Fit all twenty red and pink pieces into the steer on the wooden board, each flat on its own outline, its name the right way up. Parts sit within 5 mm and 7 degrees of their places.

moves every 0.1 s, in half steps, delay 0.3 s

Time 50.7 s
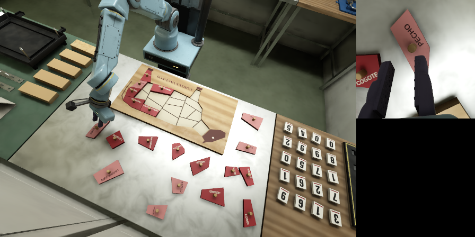C561 R429662332467589469431500573026e460584422

hold
hold
R496510497
R494520496
R493528495
R496526493
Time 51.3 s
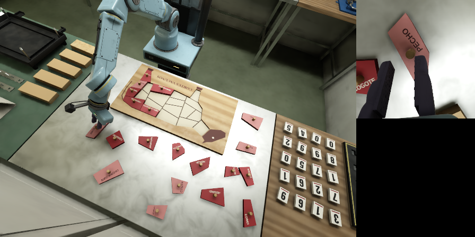C561 R428664331467589469431500572026e459586421

R499520494
R501510497500500500474
R502504499
hold
hold
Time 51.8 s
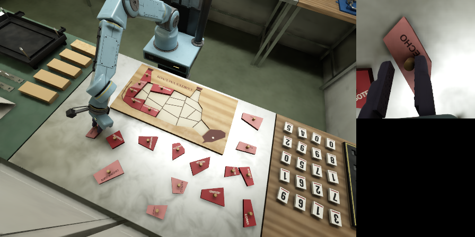C561 R427670330467589469431500573026e458590418

hold
hold
hold
hold
R500478500
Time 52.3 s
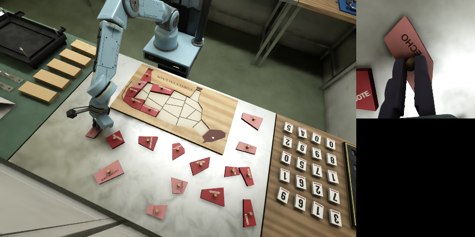C561 R427670330467589469431500572010e458590418

R503454501500502500500
R511442504500506500500
R524446508500510500500
R548454516500520500500
R571466525501532502500
R597478532503544501500
